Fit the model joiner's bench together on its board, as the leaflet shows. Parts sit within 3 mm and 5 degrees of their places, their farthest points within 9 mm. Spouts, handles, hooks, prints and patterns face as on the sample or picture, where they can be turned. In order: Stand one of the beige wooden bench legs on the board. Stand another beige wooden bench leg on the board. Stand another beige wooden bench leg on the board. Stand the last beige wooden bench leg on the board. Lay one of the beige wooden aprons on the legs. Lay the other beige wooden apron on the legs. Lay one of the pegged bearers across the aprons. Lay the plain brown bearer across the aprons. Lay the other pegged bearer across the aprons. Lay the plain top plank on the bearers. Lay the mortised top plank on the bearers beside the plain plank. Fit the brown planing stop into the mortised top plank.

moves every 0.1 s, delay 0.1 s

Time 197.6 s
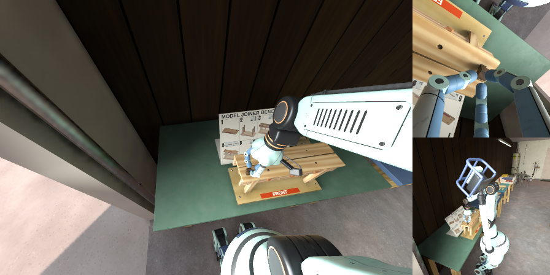C552 R542614305492600499402492480013t500485646i513507647m488507647e549506232 E490552

R496503499t500510495i487493492m514492492
Rt500503499i495497498m505497498
R500500499500501500500t500507497i490494495m509495495
Rt500499503i502502503m498502503
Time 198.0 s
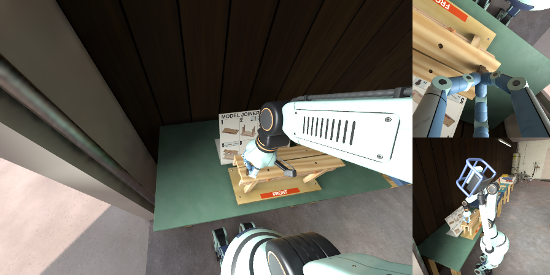C552 R540615305500600500402500480001t500490644i507503644m493503644e552506232 E490552

Rt500499500i499500500m501500500
Rt500499500
Rt500503499i497498499m503499499
Rt500511495i486493492m514493492
Rt500519489i477487482m523487482
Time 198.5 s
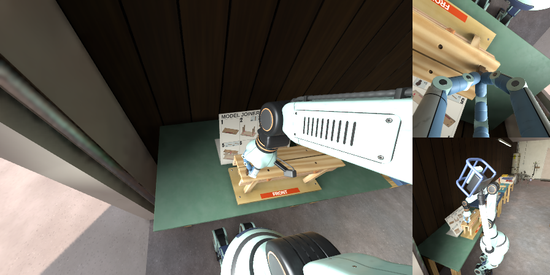C552 R540615305500600500402500481000t500491645i506503645m494503645e552506231 E490552

Rt500499502i502502502m498502502
Rt500499501i499500500m501500500
hold
R500502500t500500501i501501501m499501501
R500504500
R500505500
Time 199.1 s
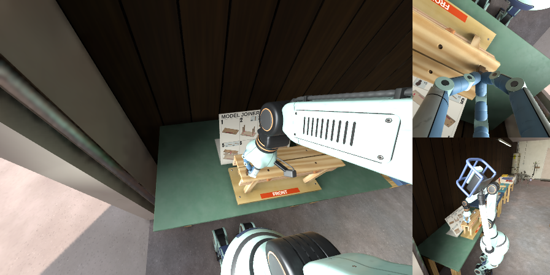C552 R540615304500600500402500481002t500490647i507504646m493504646e552506232 E490552

R500506501
R500506500
R500506500
R500505500
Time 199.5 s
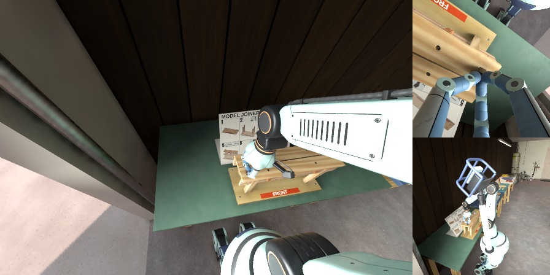C552 R540617305500600500402500481002t500491647i508504647m492504647e552506233 E490552

R500506500i501500500
R500506500
R500505500
Ri501501500m499501500
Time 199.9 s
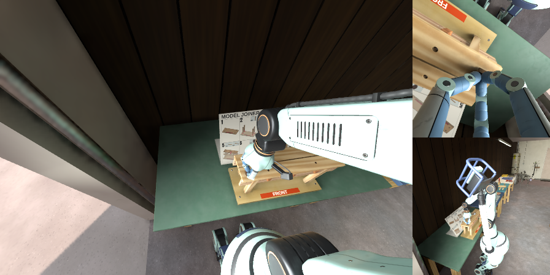C552 R540619305500600500402500481002t500491647i508504646m493504646e551506235 E490552

R500504500
Rm498502501
Ri501502501
R500502500i501502502
R500493500t500500499
R501481500t500493499i507505502m492505502
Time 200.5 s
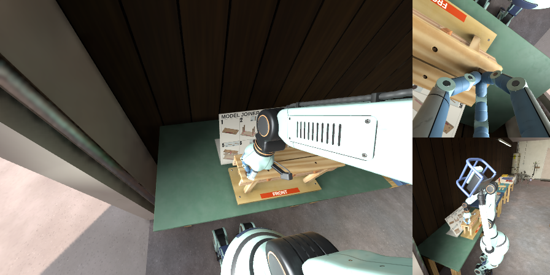C552 R540619305500600500402500481002t500491647i508505646m492505646e551506235 E490552

R504471503t500482499i516509500m484509500
R508467507t500475500i525514499m475514500
R511468511t500476500
R512471512
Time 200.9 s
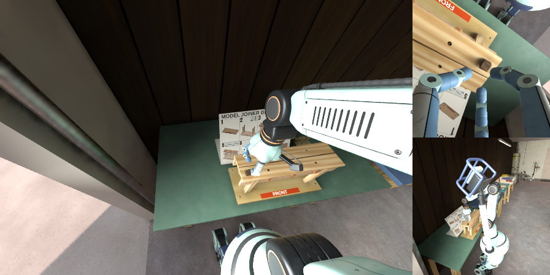C552 R543605307500600500402500481050t500468646i528517647m471517647e551506228 E490552

R511476510
R508482507
R504490504
hold
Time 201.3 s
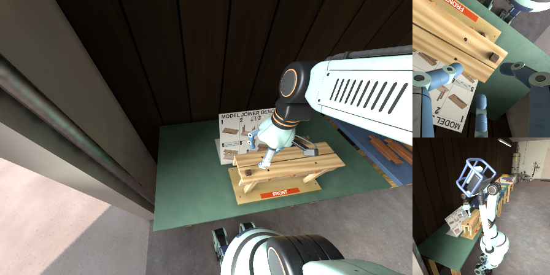C552 R547597311500600500402500481063t500461646i534520646m466520647e549506228 E490552

hold
hold
R500500500
hold
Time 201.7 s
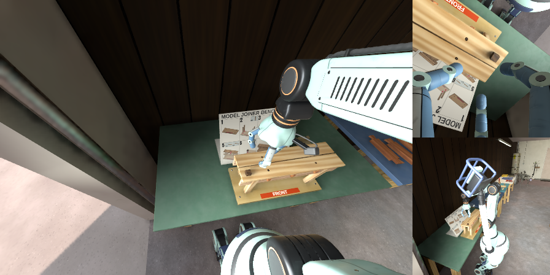C552 R547597311500600500402500481063t500461646i534520646m466520647e549506228 E490552

hold
hold
hold
hold
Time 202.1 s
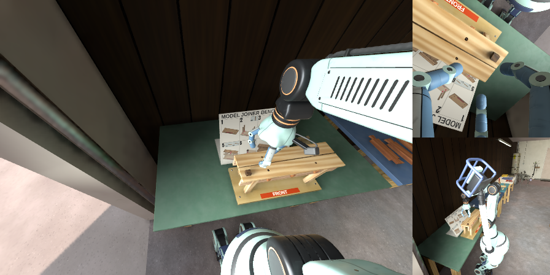C552 R547597311500600500402500481063t500461646i534520646m466520647e549506228 E490552

done
